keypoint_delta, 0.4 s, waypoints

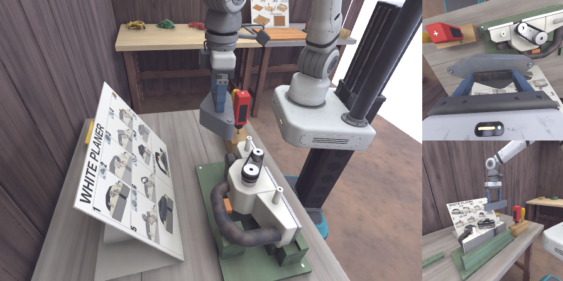R 27 270 504, 0 100 1, 11 1 -99, 84. Base. Camera 537, 3 63 78, 100 -4 0

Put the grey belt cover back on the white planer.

R559500411502501488502499508 B501500500
